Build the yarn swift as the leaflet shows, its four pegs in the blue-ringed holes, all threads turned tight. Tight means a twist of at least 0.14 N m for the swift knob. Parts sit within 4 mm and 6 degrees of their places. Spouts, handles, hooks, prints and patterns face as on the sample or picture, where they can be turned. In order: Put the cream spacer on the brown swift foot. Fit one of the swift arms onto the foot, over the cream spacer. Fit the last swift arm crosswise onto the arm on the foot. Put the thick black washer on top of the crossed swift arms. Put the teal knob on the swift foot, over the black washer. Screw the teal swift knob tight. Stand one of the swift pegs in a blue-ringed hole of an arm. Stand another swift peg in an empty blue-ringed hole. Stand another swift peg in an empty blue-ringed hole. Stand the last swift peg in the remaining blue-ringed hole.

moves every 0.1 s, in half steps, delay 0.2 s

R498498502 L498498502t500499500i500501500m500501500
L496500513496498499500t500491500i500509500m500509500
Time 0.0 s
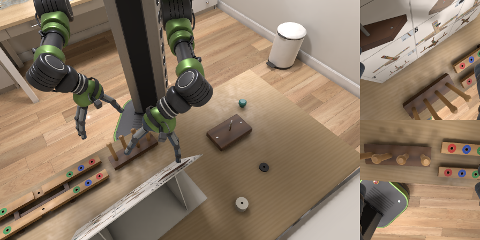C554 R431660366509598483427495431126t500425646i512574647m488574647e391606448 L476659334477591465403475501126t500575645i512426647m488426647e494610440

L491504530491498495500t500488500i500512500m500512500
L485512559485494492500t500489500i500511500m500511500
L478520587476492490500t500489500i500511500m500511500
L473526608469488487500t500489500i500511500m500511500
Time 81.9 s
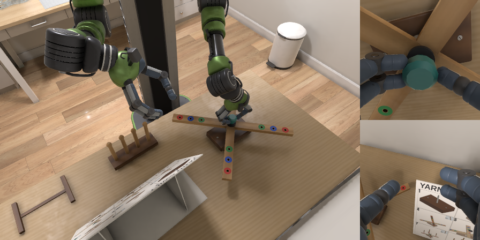C554 R487610340569557455445500416047t500467646i512531646m488532647e427610430 L545696391499600500599501515029t500525630i512479630m488480630e526613470

L498500502498490498500t500504500i500496500m500496500
L498500502498468500500t500505499i500494500m500494500
L501500504500430500500t500503500m500495501
L500500502500396502500t500501500
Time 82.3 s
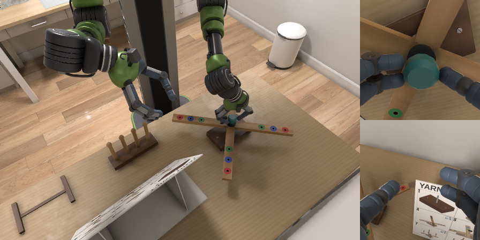C554 R486611340569558455445500416047t500467646i512531646m488532647e427610430 L545697390500600500599500515038t500529629i512474630m488475630e526613470

L502498502502372500500t500499500
L502498502502362500500t500499500m500499500
L502496502502360500500
L501496504502360502500
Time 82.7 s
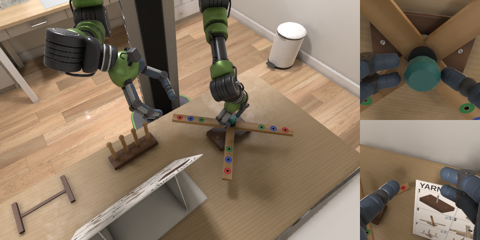C554 R486611340569558455445500416047t500467646i512531646m488532647e427610430 L545697390499600499569501572041t500530629i512471630m488472630e528606457

L501496504502360502500
L503496506502360502500
L503496506502358500500
L501496506502358502500
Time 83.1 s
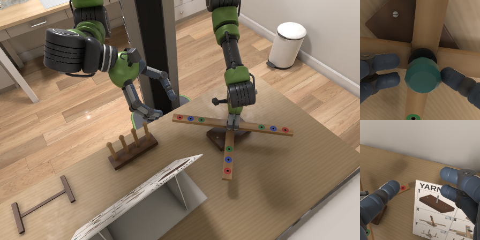C554 R487611340569557455445500416047t500467646i512531646m488532647e427611430 L545697390500600499494501600041t500530629i512471630m488472630e534599448

L501496504500358502500
L499498504500360502500
L501498504500360502500
L499498504500360502500
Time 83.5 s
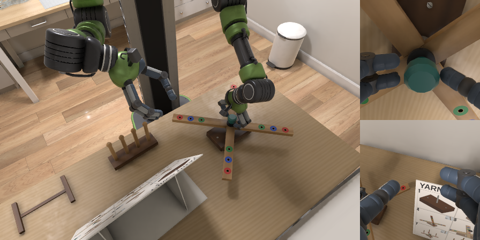C554 R487611340569558455445500416047t500467646i512531646m488532647e427611430 L545697390500600500423500564041t500530629i512471630m488472630e539604455

L499498504500360502500
L499498504500358502500
L499498504500358500500
L499498504500358500500t500496500i500504500m500504500
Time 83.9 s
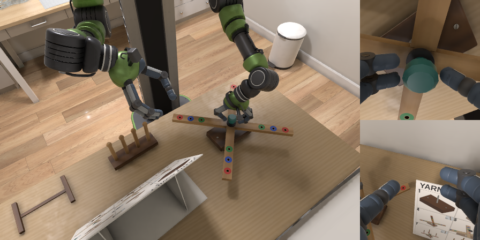C554 R487611340569558455445500416047t500467646i512531646m488532647e427611430 L545697390500600500401500487041t500530629i512471630m488472630e537612470

L499498504500360500500t500490500i500510500m500505500
L498498502498366500500t500495500m500505500
L498498500498392500500i500505500m500505500
L498498500496426499500t500501499i500499500m500505500
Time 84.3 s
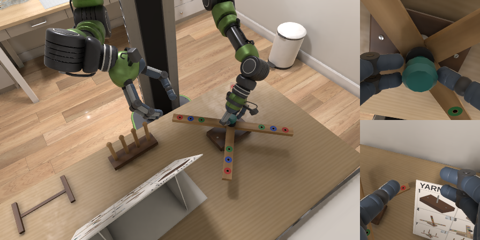C554 R487611340569557455445500416047t500467646i512531646m488532647e427610430 L545697391499600501441501419030t500524630i512478630m488476630e532617484

L498498500498462498500t500499499i500501500m500499500
L498500500498488498500t500495498i500504499m500501499
L500500502500510500500t500492497i500507498m500504498
L498500502500532500500t500491496i500508497m500507497
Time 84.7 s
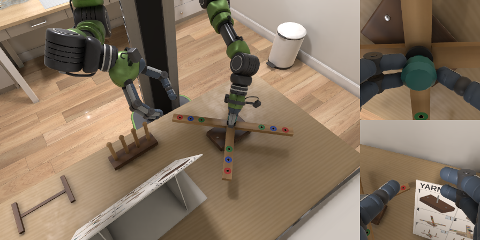C554 R487610340569558455445500416047t500467646i512531646m488532647e427610430 L545696391499600500471499404030t500524629i512478631m488477631e530618489

L500500502500570500500
L500500502500604500500t500495499i500505498m500504499
L500498502500630500500
L500498502498638500500t500495498i500506498
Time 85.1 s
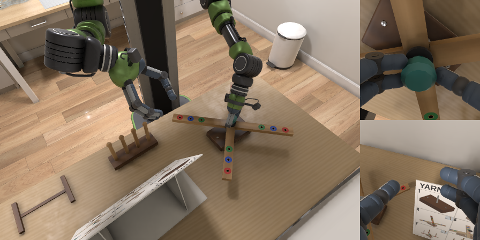C554 R486611340569557455445500416047t500467646i512531646m488532647e427610430 L545697391500600500442500419027t500523629i512479630m488478630e532617485

L500498502498642500500t500493497m500505498
L500498502500642502500t500492497i500507497
L500498502500642500500
L500498502502642500500m500505498
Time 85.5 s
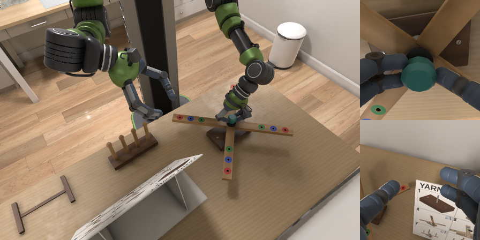C554 R486611340569558455445500416047t500467646i512531646m488532647e427610430 L545697391500600499401500486027t500523629i512479630m488478630e537613471

L502498500502642500500
L502498500502642500500
L502498500502642500500
L502498500500642500500
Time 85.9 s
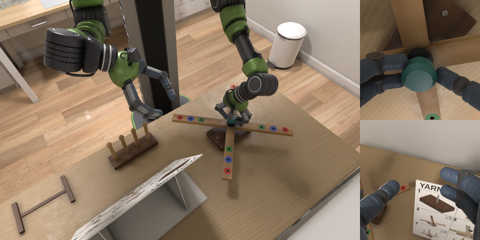C554 R486610340569557455445500416047t500467646i512531646m488532647e427610430 L545697391500600499422500563027t500523629i512480630m488479630e539604456

L502498500500642498500
L502498500500642498500
L502498500499642496500
L502498500499642496500
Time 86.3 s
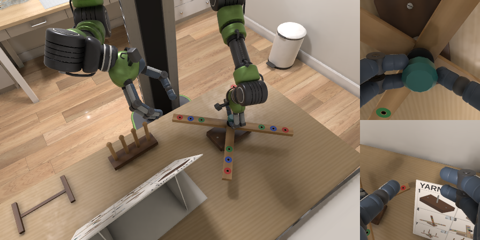C554 R487611340569557455445500416047t500467646i512531646m488532647e427610430 L545697391498600499493501600027t500524629i512480630m488479630e535600449

L502498498499642496500
L500498498497642496500
L500498498498642498500
L500498498498638498500t500494498i500504498m500503499
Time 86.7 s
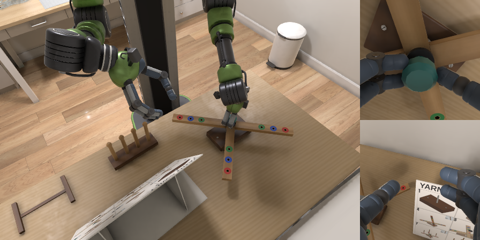C554 R487610340569557455445500416047t500467646i512531646m488532647e427610430 L545697391498600500568501574027t500524629i512480630m488479630e528606457

L500496498497612496500t500498499i500502499m500501499
L500496498497578496500t500501500i500499500m500499500
L500498498497542496500t500502500i500498500m500498500
L500498498498520498500t500503500i500497500m500496500
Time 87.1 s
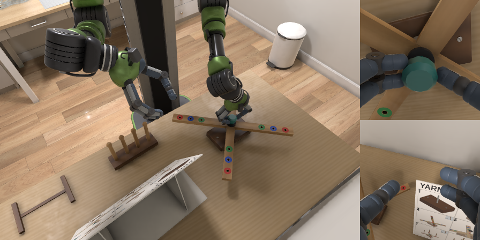C554 R487610340569558455445500416047t500467646i512531646m488532647e427610430 L545697391499600501599501515029t500525629i512479630m488478630e526613470

Lt500504500i500496500m500495500
Lt500504500i500494500m500495500
Lt500502500
hold
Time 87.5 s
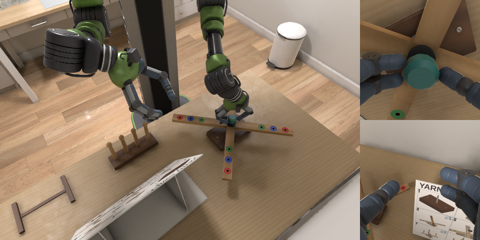C554 R486611340569557455445500416047t500467646i512531646m488532647e427610430 L545697390500600500600500506038t500529629i512475631m488474630e526614472

hold
L500500502500498500500
L500500502500494500500
L500500502500482500500
L500498502500466500500
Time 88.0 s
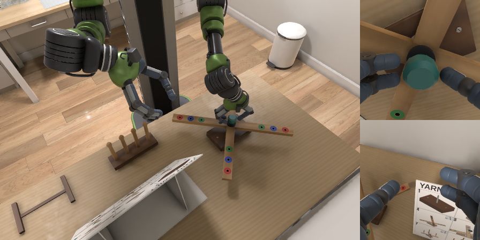C554 R486611340569557455445500416047t500467646i512531646m488532647e427610430 L545697391500600500600500508041t500530629i512472631m488472630e526613472

L500498502500430500500
L500498502500396500500
L500498502500372500500
L500498502502362500500
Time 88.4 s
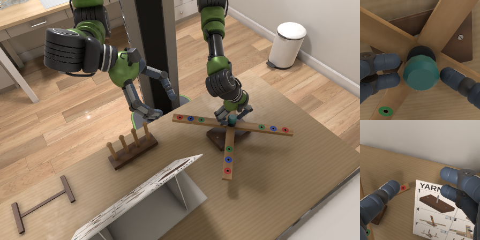C554 R487610340569557455445500416047t500467646i512531646m488532647e427610430 L545697391499600499592501540041t500530629i512472631m488472630e526610465

L500498502502360502500
L503496504502360502500
L503496504502360502500
L503496504502360500500
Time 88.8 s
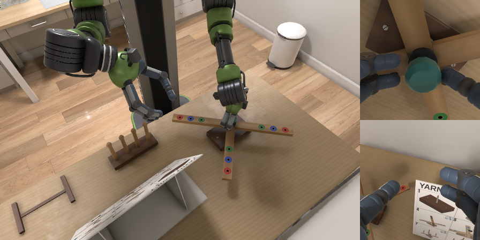C554 R486611340569558455445500416047t500467646i512531646m488532647e427610430 L545697390499600499534501594041t500530629i512472631m488472630e531602451

L501496504502358500500
L501496506502358500500
L501496504500358502500
L501498504500360502500
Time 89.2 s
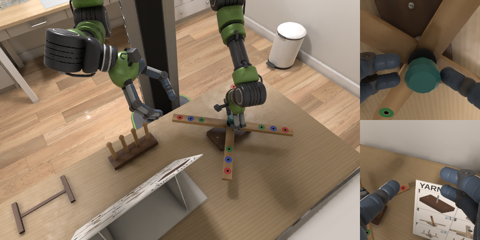C554 R487611340569557455445500416047t500467646i512531646m488532647e427611430 L545697390500600500455500589041t500530629i512472631m488472630e537600450

L501498504500360502500
L499498504500360502500
L499498504500360502500
L499498504500358500500
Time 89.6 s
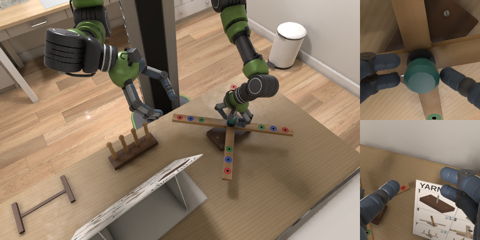C554 R487611340569558455445500416047t500467646i512531646m488532647e427611430 L546697390500600500404500528041t500530629i512472631m488472630e539608462

L499498504500358500500
L499498504498358500500t500496500i500504500m500504500
L499498504498360500500t500490500i500505500m500510500
L499498504498366500500t500495500i500505500m500504500
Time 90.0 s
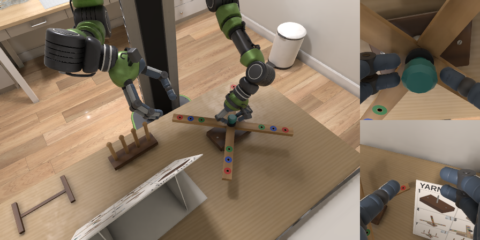C554 R487611340569558455445500416047t500467646i512531646m488532647e427610430 L546697390500600501414500448039t500529629i512472631m488473630e535615478

L498498502498392500500t500501500i500505500m500504500
L498498500498426500500i500505500m500499500
L500498500498462498500t500498499i500501500m500501500
L498498500498488498500t500494498i500501499m500502499
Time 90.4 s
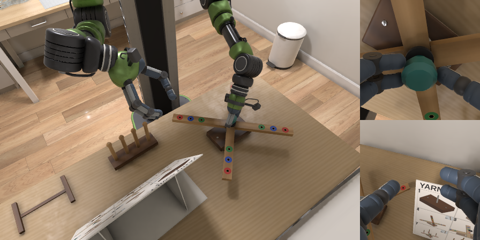C554 R486610340569557455445500416047t500467646i512531646m488532647e427610430 L545697391499600500465500406031t500526630i512478631m488477630e530618488

L498500502500512498500t500491497i500504498m500505498
L498500502500532500500m500506498
L499500504500570500500
L501498504500604500500t500493497i500506498m500506498
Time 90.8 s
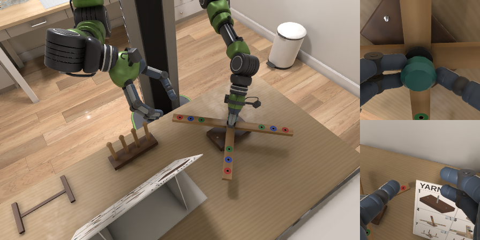C554 R487611340569558455445500416047t500467646i512531646m488532647e427610430 L545697390500600500464500407028t500523629i512478630m488478630e530618488

L500498502500630500500m500506498
L500498502500638500500t500492497
L500498502498642502500m500506498
L500498502498642502500
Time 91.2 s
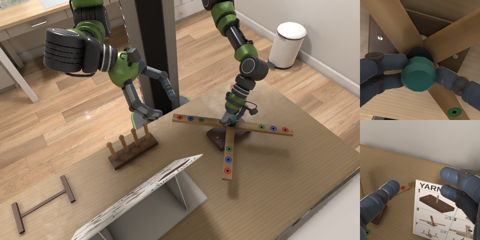C554 R486611340569557455445500416047t500467646i512531646m488532647e427610430 L545697391501600500415501448027t500523629i512479630m488478630e534615479

L500498502500642502500
L500498502500642500500
L502498500502642500500
L502498500502642500500
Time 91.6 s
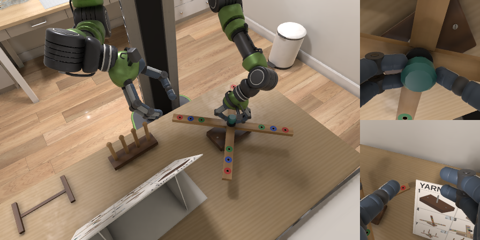C554 R486610340569557455445500416047t500467646i512531646m488532647e427610430 L545697391500600499404500527027t500523629i512479630m488478630e538609463

L502498500502640500500
L502498500500642500500
L502498500500642498500
L502498500500642498500
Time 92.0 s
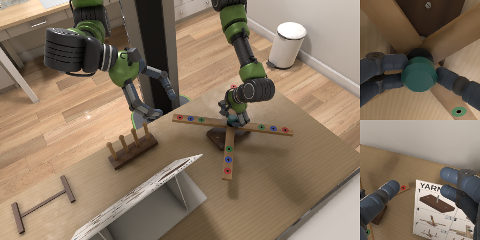C554 R487610340569557455445500416047t500467646i512531646m488532647e427610430 L545697391499600499453500588027t500523629i512479630m488479630e537600450

L502498500499642496500
L502498498500642498500
L500498498499642496500
L500498498497642496500
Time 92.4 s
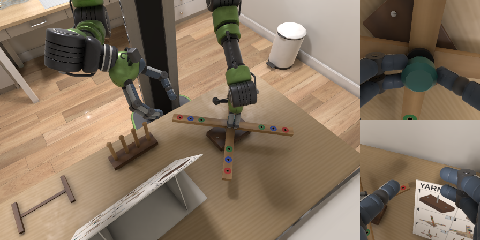C554 R487611340569558455445500416047t500467646i512531646m488532647e427610430 L545697391498600500533501594027t500523629i512480630m488479630e531602452

L500498498497644496500
L500498498498638498500t500493497i500503498m500504498
L500496498497612496500t500498499i500501499m500501499
L500498498497578496500t500501500i500499500m500499500
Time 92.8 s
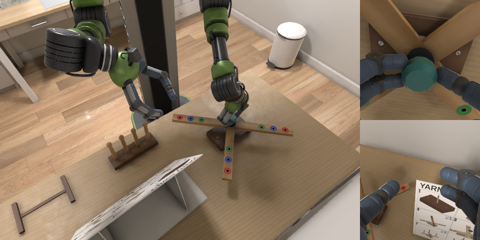C554 R487610340569558455445500416047t500467646i512531646m488532647e427610430 L545697391498600500591501541027t500523629i512479630m488479630e527610465

Lt500502500i500498500m500498500
L500498498498514498500t500503500i500497500m500497500
L500498500498490500500t500504500i500496500m500496500
L500498500500468500500t500505500i500494500m500495500
